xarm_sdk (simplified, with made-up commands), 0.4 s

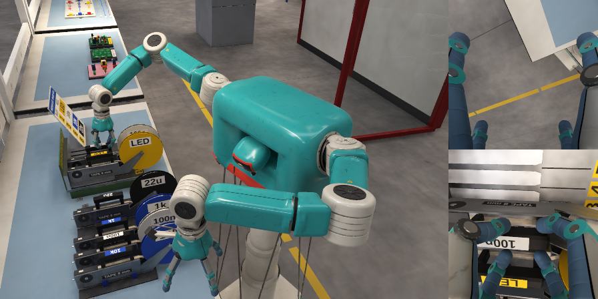R 366 -593 1028, 10 -4 -99, -42 90 -8, 40, tips 0 -26 123, 27 0 123, 0 27 123, -26 0 123. L 501 222 1171, 0 0 -100, 0 -100 0, 126, tips 0 73 123, 73 0 123, 0 -73 123, -73 0 123. Base. Camera 785 644 1848, -54 -62 -57, -77 64 2
right.set_servo_cartesian([366.3, -593.5, 1028.5, -175.7, 4.0, -154.6])
right.set_gripper_position(267)
right.move_thumb(0.0, -26.5, 123.2)
right.move_index(26.8, 0.0, 123.1)
right.move_middle(0.0, 26.5, 123.2)
right.move_ring(-26.5, 0.0, 123.4)
left.set_servo_cartesian([500.6, 221.7, 1171.2, 180.0, 0.1, 0.0])
left.set_gripper_position(850)
left.move_thumb(0.0, 72.7, 123.1)
left.move_index(72.8, 0.0, 123.1)
left.move_middle(0.0, -72.8, 123.1)
left.move_ring(-72.8, 0.0, 123.1)
base.move(0.0, 0.0, 0.0)

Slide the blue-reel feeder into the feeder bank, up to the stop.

right.set_servo_cartesian([373.7, -572.6, 1082.8, -176.1, 3.7, -154.6])
right.set_gripper_position(403)
right.move_thumb(0.0, -36.8, 123.3)
right.move_index(36.7, 0.0, 123.1)
right.move_middle(0.0, 36.4, 123.2)
right.move_ring(-36.4, 0.0, 123.4)
base.move(-0.1, 0.0, 0.0)
